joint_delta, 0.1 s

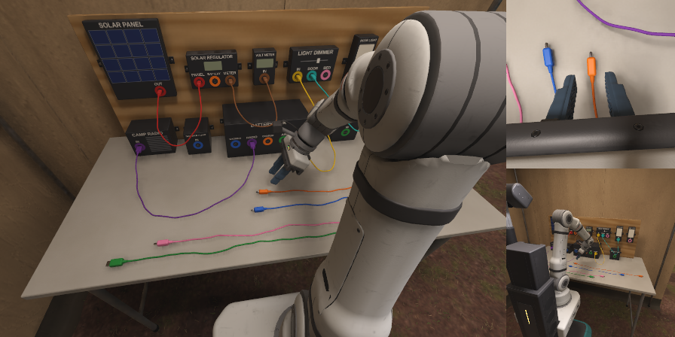R joints 15 6 123 34 62 -120, 445 11 82, 3 50 -87, 100 -7 -1, 32. Torso joints 274. Base. Head -8 44. Camera 5 138 550, 71 -10 -70, -14 -99 0

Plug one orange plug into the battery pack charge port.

R483517522519459490500 B500500500
